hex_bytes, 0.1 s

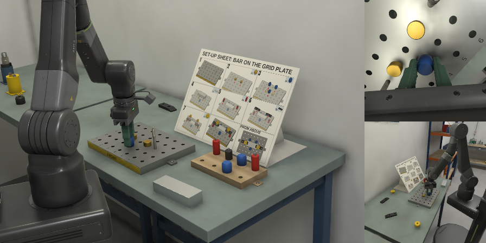R -213 642 1487, 0 100 0, -23 0 -97, 27. Camera 1547, -3 37 93, 100 7 0

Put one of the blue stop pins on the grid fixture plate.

800800800800800800A43
